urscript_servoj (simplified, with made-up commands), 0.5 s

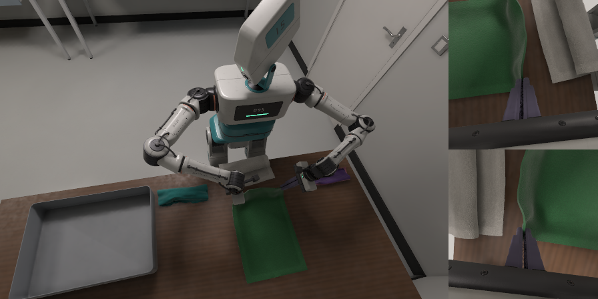R joints 100 39 -109 109 102 -70 -24, 403 -119 883, -9 15 -98, 100 1 -9, 4. L joints 76 51 -82 112 96 -74 -30, 399 120 885, -8 -37 -92, -100 -1 9, 3. Torso joints 346. Base. Camera 718 -305 1888, -49 15 -86, 19 98 6
right: servoj([1.7540, 0.6791, -1.8999, 1.9055, 1.7854, -1.2213, -0.4190])
right: rq_move(248)
left: servoj([1.3295, 0.8865, -1.4291, 1.9591, 1.6781, -1.2924, -0.5175])
left: rq_move(250)
set_torso([0.346])
set_base([0.000, 0.000, 0.0000])

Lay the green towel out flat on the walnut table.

right: servoj([1.6759, 0.6376, -1.8935, 1.7500, 1.9817, -1.3157, -0.5581])
right: rq_move(243)
left: servoj([1.2894, 0.8217, -1.4367, 1.8064, 1.8476, -1.4004, -0.5688])
left: rq_move(253)
set_base([0.000, 0.000, 0.0001])
